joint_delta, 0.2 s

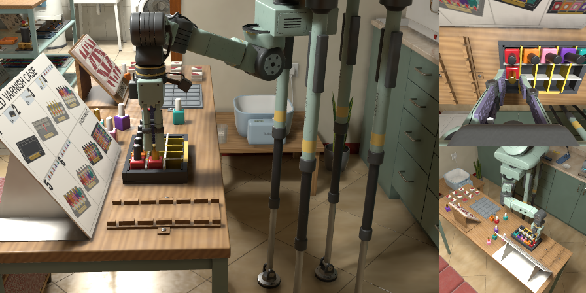R joints -20 111 -90 57 -72 101 -90, 627 489 97, -1 1 -100, -18 -98 0, 27. Torso joints 574. Base. Camera 737 1594 562, -21 -89 -40, -97 23 1

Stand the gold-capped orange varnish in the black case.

R520519515514513517502500
